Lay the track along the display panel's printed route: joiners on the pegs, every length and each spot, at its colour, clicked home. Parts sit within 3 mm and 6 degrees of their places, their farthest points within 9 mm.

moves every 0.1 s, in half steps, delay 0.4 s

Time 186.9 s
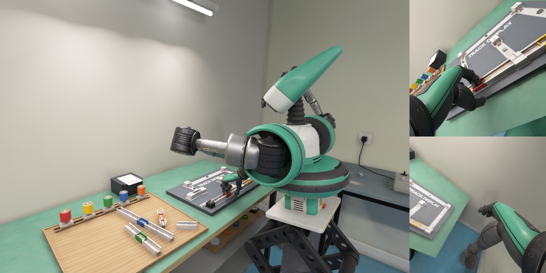C512 R599520572500600500425500567096t515488623i521606624m504606625r487607622l472604602e667540550 L537621494497600506575506434030t515476625i524430625m506431623r490460566l478461559e483546444

L501518497e496498491
L494500502i500504500e492488482
L495494504i500505500m500500503
L497490503
L498482501m500497501
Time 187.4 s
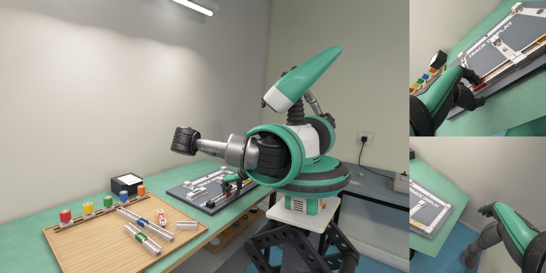C512 R599520572500600500425500567096t515488623i521606624m504606625r487607622l472604602e667540550 L537621494496600506575507434031t515476625i524429626m507430625r490460566l478461559e483546445

L494474501t500499500i499502499m500498500
L484470503499504498500t500503500i499496500m500497498
L467472505497510499500i500494499m499497497
L449478507499514498500
L431488502500518500500i500497500m500499499
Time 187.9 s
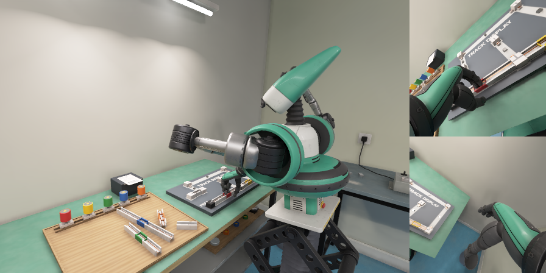C512 R599520573500600500425500567096t515488623i521606624m504606625r487607622l472604602e667540550 L536619494500600501575501434029t515476625i524433626m507431628r490460566l478461559e482543442

L414496492500524500500e475478382
L401498482500528500500
L397500468500530500500
L399500454500532500500
L410500439500532500500
